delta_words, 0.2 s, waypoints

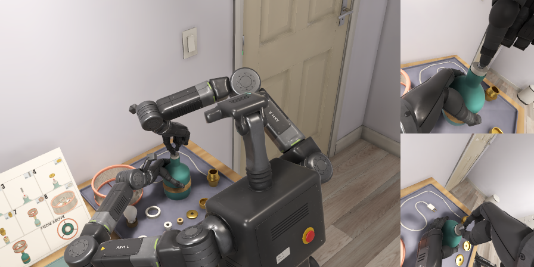R -119 957 1250, 0 100 0, 69 0 72, 1, tips 14 35 124, 17 56 125, 6 45 63, -10 43 56, -22 42 51. L -112 1076 1253, 81 57 15, 17 1 -98, 96, tips 16 9 122, 21 -106 123, 4 -99 126, -12 -100 122, -28 -99 105. Base. Camera 1910, -2 58 81, 100 3 0

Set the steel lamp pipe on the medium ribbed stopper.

R left 1 down 1 tipaway 0 open 3t500499500i500502500m500499500r500499500l501500500 L right 0 tipaway 0 close 15t499498500i500503501m500506500r500502501l500500500 B500500500
